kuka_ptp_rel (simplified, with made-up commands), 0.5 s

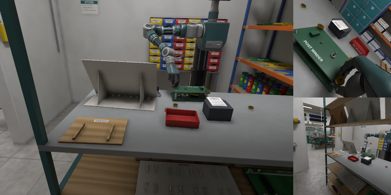R joints 83 94 -109 120 -123 32 -150, 420 -352 80, 1 0 -100, 98 21 1, 22, tips 16 27 124, 24 64 126, 6 64 125, -10 40 66, -21 39 59. Torso joints 761. Base. Camera 1533 -607 455, -92 6 -39, 5 100 2

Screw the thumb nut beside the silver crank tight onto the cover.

PTP_REL {A1 -0.74, A2 -5.26, A3 -0.68, A4 7.11, A5 -25.16, A6 24.02, A7 51.71}
GRIP(4.1)
SET_thumb({thumb_x 1.2, thumb_y 8.8, thumb_z -3.6})
SET_index({index_x -0.4, index_y -5.1, index_z -1.7})
SET_middle({middle_x -0.7, middle_y -4.6, middle_z -2.1})
SET_ring({ring_x 0.1, ring_y -0.1, ring_z -4.0})
SET_little({little_x 0.8, little_y 0.7, little_z -3.7})
